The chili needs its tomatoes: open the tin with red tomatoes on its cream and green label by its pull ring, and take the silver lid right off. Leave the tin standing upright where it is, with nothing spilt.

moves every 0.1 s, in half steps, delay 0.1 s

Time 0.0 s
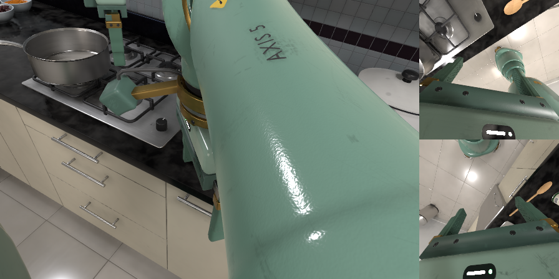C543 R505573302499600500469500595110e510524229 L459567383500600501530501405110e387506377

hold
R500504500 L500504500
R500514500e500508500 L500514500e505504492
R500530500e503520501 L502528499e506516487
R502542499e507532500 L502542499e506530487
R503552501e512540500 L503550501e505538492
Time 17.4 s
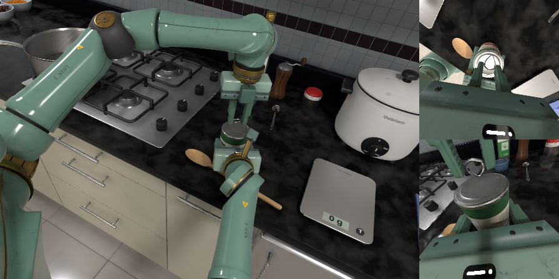C543 R528630388500533594600500500073e509614266 L529608385500600499600500506025e457561386

L498516520
L497524511501500502490
L499524505
hold
R499502498
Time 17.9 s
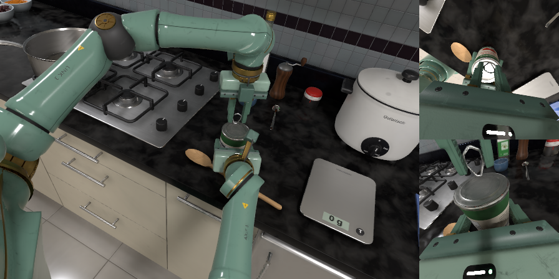C543 R528630388500533594600501500073e509614266 L529609388501600500600499506025e456562387

L498510504
L498498504e501506502
R499504498 L498486504e503506501
R499506498 L498474501e505500497
R501508497 L499462498e506496494
R500506496 L498458497e506488490
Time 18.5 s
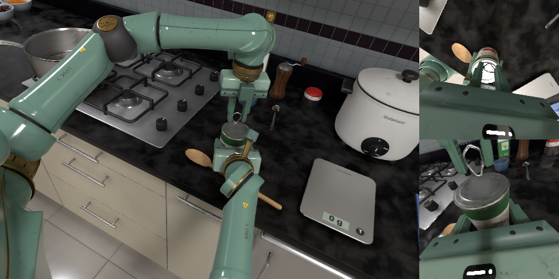C543 R528630388500533594600501500073e510614265 L529608389500600500600500506025e457563387

L500472500
R502502499 L501476497
R502500499 L500476493
L499484494
hold
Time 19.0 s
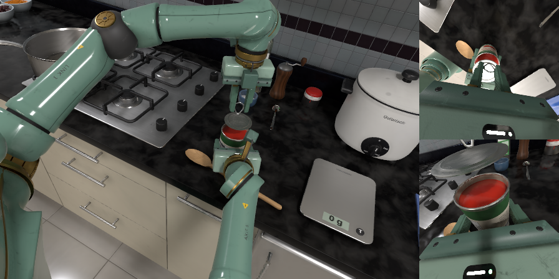C543 R528630388500534594600501500073e510614265 L529599388500600500600500506024e458560384

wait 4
L500500500
hold
hold
hold
R500500500499500498537 L475500513
L447498529
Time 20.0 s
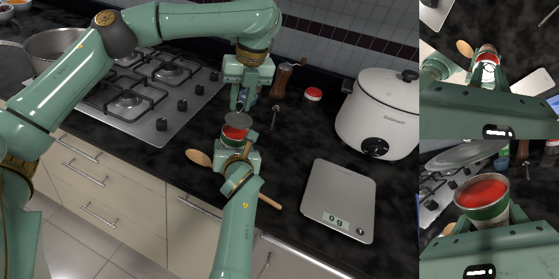C543 R528630387500534594600500500073e510614265 L529599388500600500600500506024e458559384

L427498541
L418498546e425512542
R499498498 L413500549e422520541
R500496496 L415504548e424524536
R498488478 L425528542
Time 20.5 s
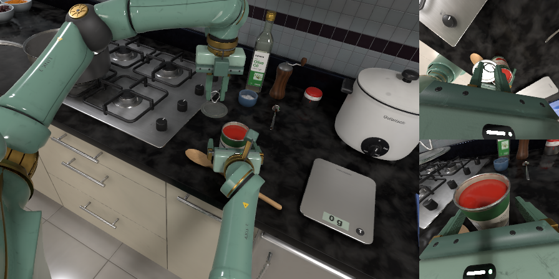C543 R528630387500534594600500500110e510614266 L511599398501600500600499506024e441562394

R500476456 L439552534
R500466433 L462576518
R498460418 L482588506
R497456411 L494596501e489546516
R496456414 L498594501e492546514
